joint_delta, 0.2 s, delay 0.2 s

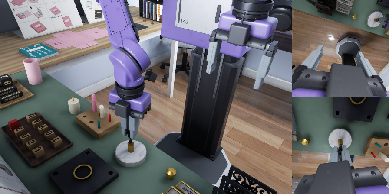R joints 105 -5 54 60 -34 -80 65, 557 44 94, 0 0 -100, 21 -98 0, 12. L joints 151 51 42 113 -26 -100 75, 442 243 291, 0 0 -100, 0 -100 0, 94. Torso joints 694. Base. Camera 925 370 528, -67 -50 -55, -61 79 3

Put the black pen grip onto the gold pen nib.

R491495495495495509497488 B500500500
